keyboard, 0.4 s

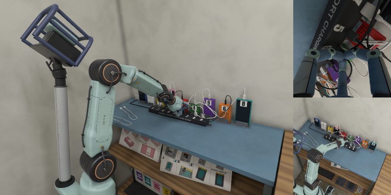R 179 470 985, 51 68 53, 39 -73 56, 1, tips 0 -4 129, 8 7 132, -9 7 132. Base. Camera 527, -4 34 94, 99 11 0

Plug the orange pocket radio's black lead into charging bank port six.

> f4 s1 x1
